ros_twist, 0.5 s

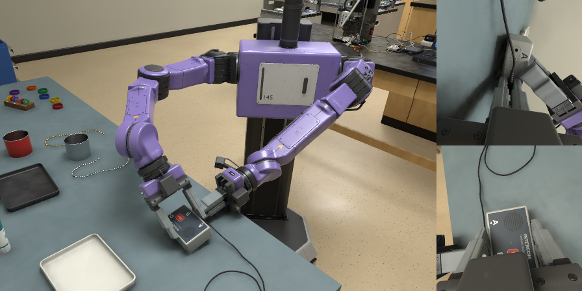R 701 -276 49, 31 52 -79, 63 -74 -24, 65. L 648 -251 33, 62 -74 -25, 16 -19 97, 8. Camera 1271 -192 578, -86 -3 -50, -5 100 2

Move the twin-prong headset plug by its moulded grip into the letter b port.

right_twist: {linear: {x: -0.002, y: 0.003, z: 0.001}, angular: {x: 0.00, y: 0.00, z: 0.00}}
right_gripper: {position: 0.054}
left_twist: {linear: {x: 0.003, y: -0.002, z: 0.001}, angular: {x: 0.01, y: 0.00, z: 0.00}}
left_gripper: {position: 0.023}
